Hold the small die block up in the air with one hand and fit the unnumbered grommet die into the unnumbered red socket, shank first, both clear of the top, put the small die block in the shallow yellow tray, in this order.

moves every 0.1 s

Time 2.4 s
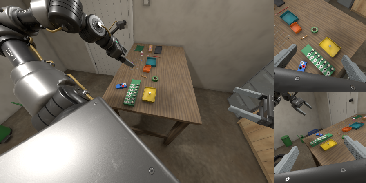C548 R591574306426514565566499575110e634589203 L488568369556573540536521409110e389523338

R500500500500500500460 L500500500500500500460
R496503504499501500460 L497504502500500500460
R489507510498502499460 L493509504499500500460
R481512518497503498460 L490516508498501499500e491526500
R475516524496504497460 L487522511498501499469e486516490
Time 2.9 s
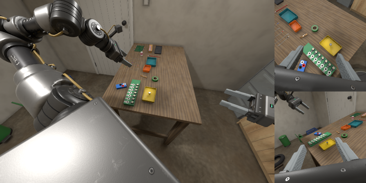C548 R586578312428518567568500573070e632590207 L485572372557573538535519409073e386530339

R471519528496505497468 L483526512498501499500e483506481
R468522530495506496500 L481529513498501499500e484502479
R466524532495506496500 L480531514497502499500
R465525534494507496500 L479533515497502499500
R464526535494507496500 L479534515497501499500
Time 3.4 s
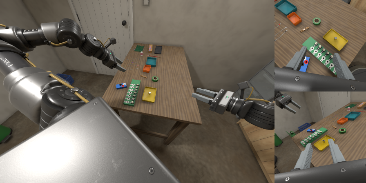C548 R568590329437529572576502565040e625595222 L475589379559574532533514407064e379532330

R465525534494507496500 L480534514497501499500
R465526534494507496500 L481533514497501499500
R466527534494507495500 L482533514497501499500
R466528533494507495500 L483534514498501499500
R467528533495507496500 L483534514498502499500
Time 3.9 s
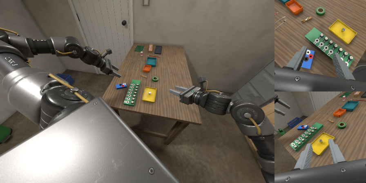C548 R549604347449542575583502555040e611598241 L465607387561574527531509405064e378534328

R467528533495507496500 L484535514497502499500
R467529532494507496500 L485535513497501499500
R468531532494507496500e460502530 L486536512497501499500
R469533532494506496500e458502528 L487537512497501499500
R471533529495506496500 L490536511498501499500
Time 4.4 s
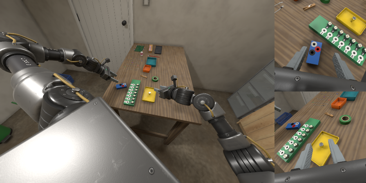C548 R532621364460553575589502546040e591599257 L458626394564574521529503404064e381540335

R476531525495506496500 L494532509498501499500
R482528520496505497500 L497527506498501499500
R488524515497504498500 L499523504
R493520510498503498500 L501517502
R496514506 L502511501500500500500
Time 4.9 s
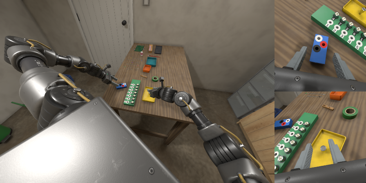C548 R524634373468559574592500539040e576598265 L457639397565574519527500404064e385546341

R499508503 L502506500
R500503501
L500500500
hold
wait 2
Re506492502
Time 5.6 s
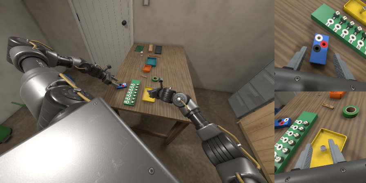C548 R524635373469559574592500539040e575598265 L457640397565574518527500404064e386547342

Re509485505
Re510482506
R500501500e507484505 L500501500
R499505503e500491504 L502504501
R498509505 L505510501
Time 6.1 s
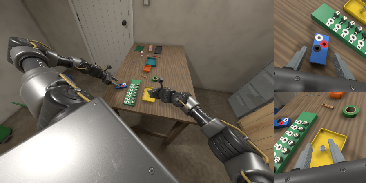C548 R524636374469559575592500539040e578591268 L457641397565574518527500404064e386548342

R498515506 L506516501
R499519506 L505519501
R499518503 L502517500
R499513501 L501512500
R500508500 L500508499
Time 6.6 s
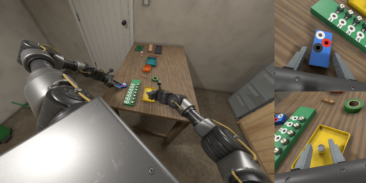C548 R523644376468559574592500539040e572593268 L459649397565574518527500404064e389552346

R500505500 L500505499
L500502500
R500501499
hold
hold
hold
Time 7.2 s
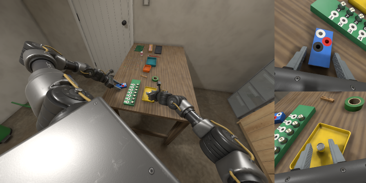C548 R523646376469559574592500539040e572594268 L459650397565574518527500404064e390553346

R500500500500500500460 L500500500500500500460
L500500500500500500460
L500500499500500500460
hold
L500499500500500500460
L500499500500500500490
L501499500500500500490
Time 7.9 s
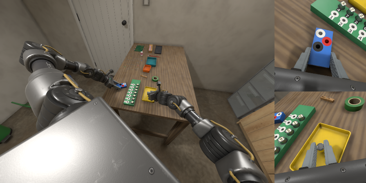C548 R523646376469559574592500539018e572594268 L459651397565574518527500404045e390553346

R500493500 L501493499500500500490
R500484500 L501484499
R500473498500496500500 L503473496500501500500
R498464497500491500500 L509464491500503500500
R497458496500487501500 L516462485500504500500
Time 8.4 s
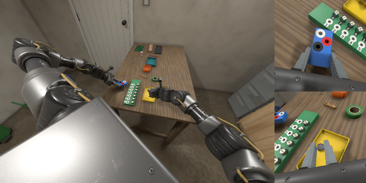C548 R523635376464559573590500544019e576588270 L461640396565574517525500403045e387548343

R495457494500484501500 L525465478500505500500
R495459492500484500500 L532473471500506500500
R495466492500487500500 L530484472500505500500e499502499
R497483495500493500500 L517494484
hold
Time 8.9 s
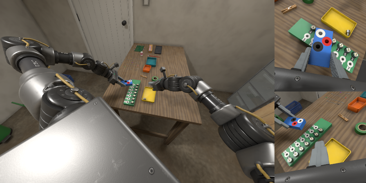C548 R520618373449558563577500564000e581575272 L474629384566574513518501402045e385546341

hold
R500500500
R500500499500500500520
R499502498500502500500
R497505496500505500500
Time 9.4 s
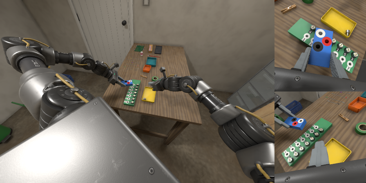C548 R520618373449559563578500563000e581576272 L474629384566574512518500402045e385546341

R495509493500508500500
R493512491501511500500
R492516489501513500500
R492519488500515500500 L500499499
R492521489500516501500
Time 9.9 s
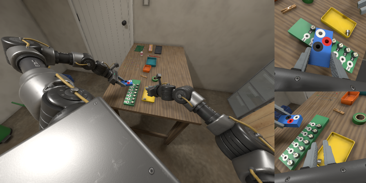C548 R516626368463558572589499545020e582587268 L474629384566574512518500402045e385546341

R493521490501516501500
R495521491501515500500
R497520493500513500500
R498517496500510500500
R499516497500507500500
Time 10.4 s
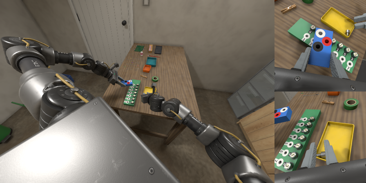C548 R514636364482558580598500522020e577597265 L474629384566574512518500402045e385546341

R499513498501504500500
R500509499
R500505500
R500502500
hold
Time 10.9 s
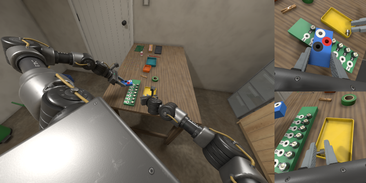C548 R514641363485557581598500518020e575599264 L474629384566574512518500402045e385546341

hold
R500501500
R500505502500501500500
R500509503
R499511503
R500511502
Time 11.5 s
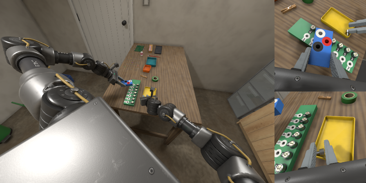C548 R513644365486557581598500517020e573600265 L474629384566574512518500402045e385546341

R500509501
R500506500
R500503500
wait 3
R500499500500500500480
hold
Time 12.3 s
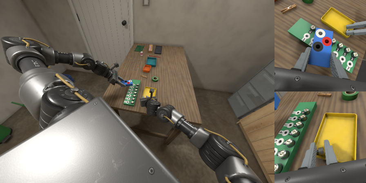C548 R513647365486557581598500518020e572600264 L474629384566574512518500402045e385546341

hold
hold
hold
hold
R502498501
R505496503
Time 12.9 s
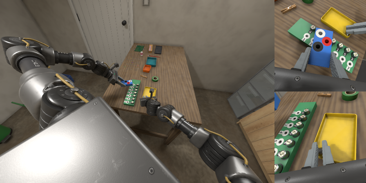C548 R514647365486557581598500518011e572600264 L474629384566574512518500402045e385546341

R509495507
R514497511
R514499512
R512501510
R507502506
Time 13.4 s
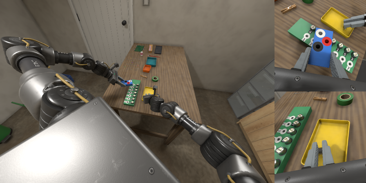C548 R519646370486557581598500518011e573598266 L474629384566574512518500402045e385546341

R504502503
R502502501
R501502500
hold
R500500500
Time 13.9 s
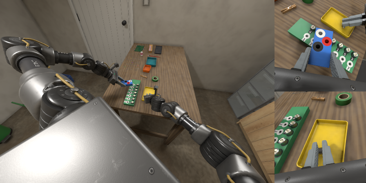C548 R521647371486557581598500517011e573598266 L474629384566574512518500402045e385546341

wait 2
R500500500500500500540
R500500500500500500540
R500500499500500500540
R500500499500500500540
R500500500500500500539
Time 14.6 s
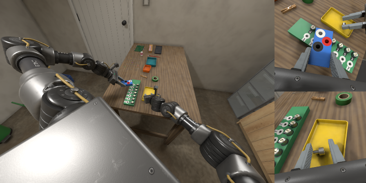C548 R521647371486557581598500517046e573598266 L474629384566574512518500402045e385546341

hold
hold
hold
R502495497 L506498498500502500500
R504488493 L515497496500505500500
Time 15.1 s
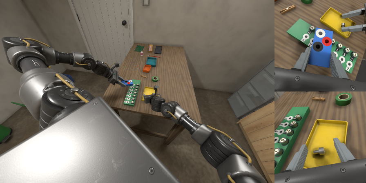C548 R521646371486557581598500518064e573598266 L475629383566574511516500401045e385546341

R509481488500497500500 L527495493500508500500
R516477483500492500500e534495489 L537494490500511500500
R524476480500488500500 L545492487500514500500
R532477478500485500500 L551491486500516500500
R536480478499483500500 L552491485500516500500
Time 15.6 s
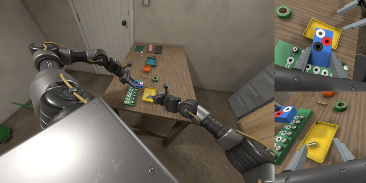C548 R532634361471557577594499535064e592594260 L497625378567574495492500400045e395555351

R538483479499482501500 L552491485500516500500
R540485479500482501500 L552491484500517500500
R541487480500483500500 L552491484500516500500
R542489480500483500500 L551491484500516500500
R542490479500482500500 L551492483500516500500e556508522
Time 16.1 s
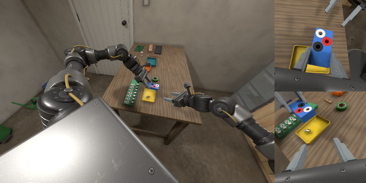C548 R554627350449557564578499562064e612583249 L525621369562574475463500407045e420565365

R540492480500483500500 L550493483500516500500e556502518
R536493482499485501500 L550494482500516500500e560503515
R531496485499488501500 L549496479500515500500e558502510
R525498489500492500500 L548499475500513500500e556502506
R518500492500495500500 L542503474500508499500
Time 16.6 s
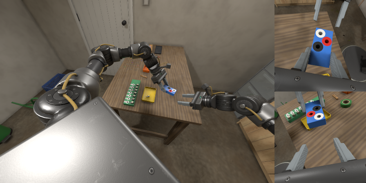C548 R570625342436557552563500578064e620574244 L551619358553574459439500421045e451566372

R512502494 L535509474
R506502497 L527512478500501500500
L521511483
R500500500 L515509488
L510508492
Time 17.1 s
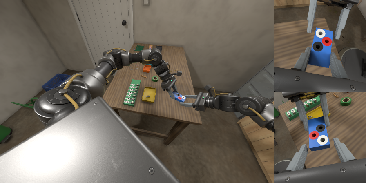C548 R572625341435557551562500578064e620574243 L563625349552574458438500422045e465571372

L505505496
L502501498
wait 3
R500500500500500500460
R500500500500500500460 L500500500
R500499499500500500460
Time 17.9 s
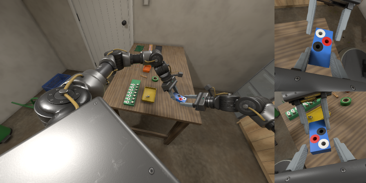C548 R573625341436557551562500578064e621574243 L564626348553574458438500422045e466572371

hold
R500500500500500500460
R500500500500500500490
R500500500500500500490
R500500500500500500490
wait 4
L500499499500500500512
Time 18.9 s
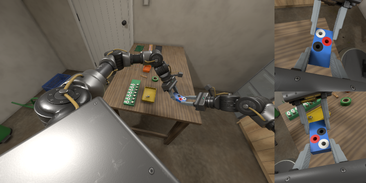C548 R573625341435557551562500578044e621574243 L564626348553574458438500422045e466572371

hold
hold
L500500500
L496498503
L489494508
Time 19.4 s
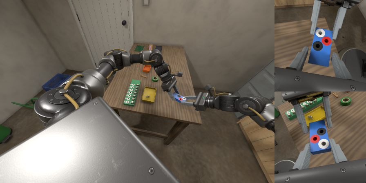C548 R573625341436557551562500578044e620574243 L563625349553574458438500422057e466572371

L484491512501498502500
L482492513502495507500
L482494512503492512500
L482495513504490515500
L481496513504490516500
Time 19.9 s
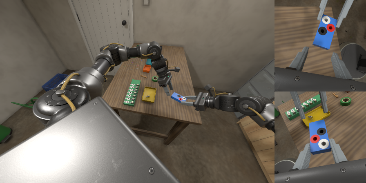C548 R573625341436557551562500578044e620574243 L553621356543584468449493414057e462565373

L479497513504490516500e507477502
L479498513504490515500e506472502
L478498512504490515500e506472501
L477500511504490516500e508475501
L477502510504490516500e510478499
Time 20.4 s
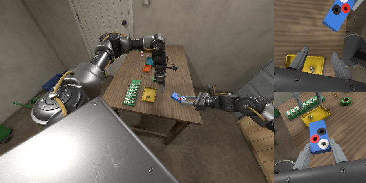C548 R573625341436557551562500578044e621574243 L542621362523595480469488406057e466552373

L477503509504490516500e510479499
L477505508504490516500e512480498
L478509507504491515500e514484497
L479511507504490515500e517488496
L481514506504490516500e522490495
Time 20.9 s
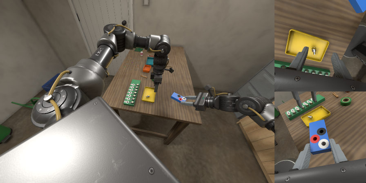C548 R573625341436557551562500578044e621574243 L530625367498599489491489401057e472543372

L483517505504490516500e526494494
L487518504504490515500e528496493
L489519503504490515500e532499491
L491518502504491515500e535501489
L494517501503492513500e534502488
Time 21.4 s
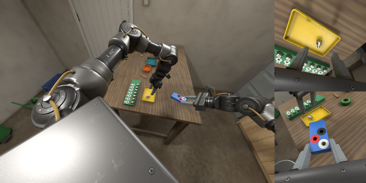C548 R573626341436557551562500578044e621574243 L524635368472596493511496401057e488542368

L496515500503493511500e530502488
L497512500502494508500e523503490
L497509500502496506500e516504493
L498508500e509502496
L499506500
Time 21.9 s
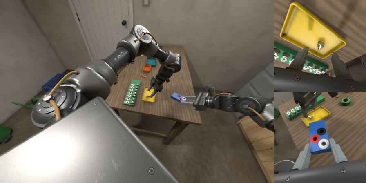C548 R573625341436557551562500578044e620574243 L522641369462592493519500402057e499543363

L500503500500500500500
hold
hold
hold
L500506499500500500483
L499514499500501500500
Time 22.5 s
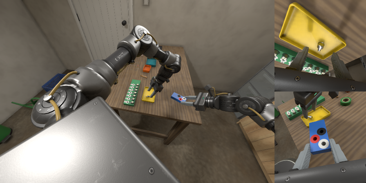C548 R573625341436557551562500578044e621574243 L522643368462592493519500402051e500544363

L499518500
L500517501
L500513500
L500508499
L500503500
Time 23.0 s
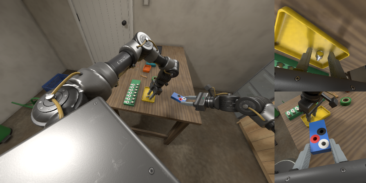C548 R573625341436557551562500578044e620574243 L522650368461592493518500402040e501550363

L500501500
hold
hold
L500499500500500500460
hold
hold
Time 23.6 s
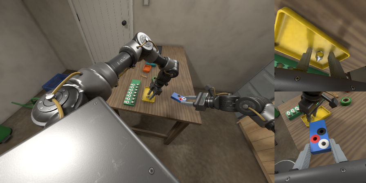C548 R573625341436557551562500578044e620574243 L522651368461592493518500402036e501550363

hold
hold
hold
L500498500
L500490499
L500480499500500499500
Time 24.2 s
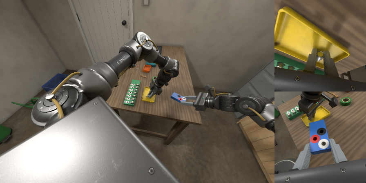C548 R573626341436557551562500578044e620574243 L522649368461592493518500402018e501549363

L502475499500501495500
R499499499 L504474499500502490500
L505475499500502485500
L506476498500502482500
L508477497501502481500
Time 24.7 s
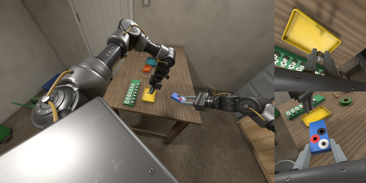C548 R572625341436557551562500578044e621574243 L525636368481598495514498401018e485538368

L509477497501502481500
L511477496500503481500
L512477495500503481500
L513477494500502480500
L514478493500502480500e462499502
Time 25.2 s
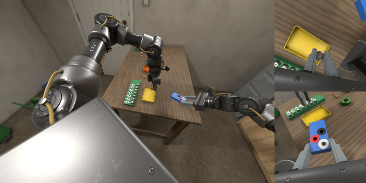C548 R572625341436557551562500578044e621574243 L530624366516599496508495400018e462534372

L515479492501503481500
L518480491501503481500
L519483489500503481500
L520485488500503481500
L521487487501502480500
